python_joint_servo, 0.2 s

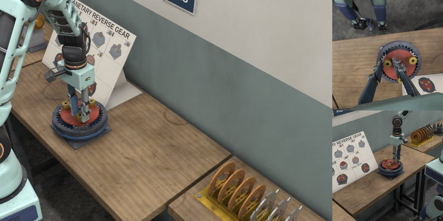R joints 5 20 42 127 -21 40 -146, 339 196 114, 0 -1 -100, -30 95 0, 34. Torso joints 401. Base. Camera -28 -714 934, 48 61 -64, 82 -57 7
arm.servo_j([0.084, 0.351, 0.731, 2.224, -0.372, 0.692, -2.540])
arm.gripper.move(0.034)
torso.move(0.401)
base.move(0.000, 0.000, 0.000)

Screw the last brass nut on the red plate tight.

arm.servo_j([0.087, 0.351, 0.733, 2.226, -0.371, 0.690, -2.547])
